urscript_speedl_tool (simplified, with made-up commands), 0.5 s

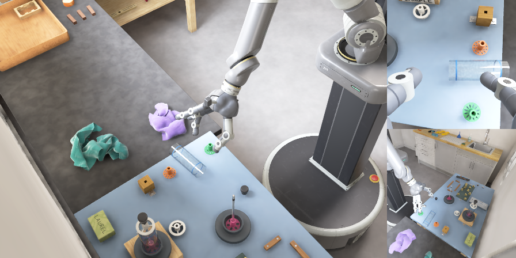R -26 1180 883, -44 77 -46, -66 7 75, 78, tips 0 -52 176, 30 122 159, 0 50 178, -30 122 159. Base. Camera 2192, -5 79 62, 100 6 0

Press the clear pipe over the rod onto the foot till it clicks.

speedl(in_tool([0.011, 0.051, 0.027, -0.11, -0.36, 0.61]), a=5)
rq_move(123)
set_thumb([0.000, 0.000, 0.000])
set_index([0.000, 0.000, 0.000])
set_middle([0.000, 0.000, 0.000])
set_ring([0.000, 0.000, 0.000])
set_base([0.000, 0.000, 0.000])
